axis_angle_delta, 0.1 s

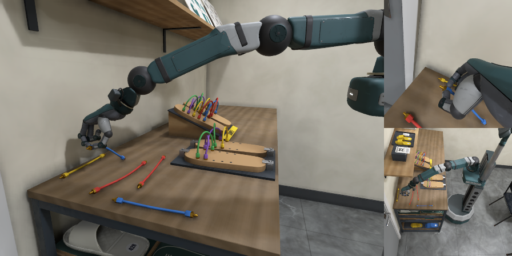R 751 442 91, -3 34 -94, 99 11 1, 1, tips 18 34 106, 18 57 108, 7 44 66. Base. Camera 219 822 307, 48 -84 -25, -87 -50 1

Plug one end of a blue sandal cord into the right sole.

position: 0.0 0.0 1.1; rotation: -0.82 -0.07 -0.57 0.2; gripper: 0.0; thumb: 0.0 0.1 -0.1; index: 0.1 -0.3 -0.2; middle: 0.0 0.0 0.0
base: 0.0 0.0 0.0
